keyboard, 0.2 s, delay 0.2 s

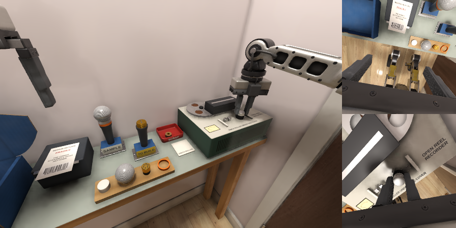R 268 239 438, 1 100 0, 100 -1 -8, 24. L -255 84 172, 0 100 0, 92 0 39, 110. Base. Camera 1134, 0 50 87, 100 0 0

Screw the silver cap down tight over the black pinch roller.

R> e25 x24
